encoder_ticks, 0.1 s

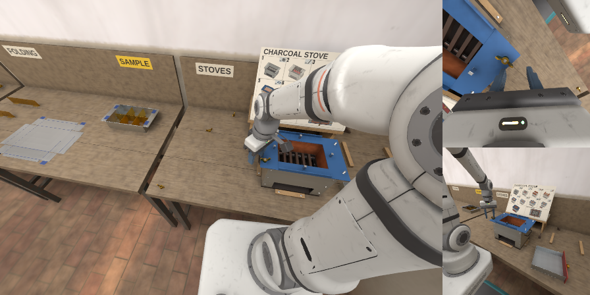R joints -12 -4 136 0 48 -34, 361 66 176, -1 0 -100, -72 69 1, 44. Torso joints 469. Base. Camera -1 158 674, 62 6 -78, 10 -100 0
1910,2002,3599,2053,2594,1659,44,469,0,0,2048

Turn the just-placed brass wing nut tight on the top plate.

1960,1998,3606,2052,2586,1564,44,469,0,0,2048
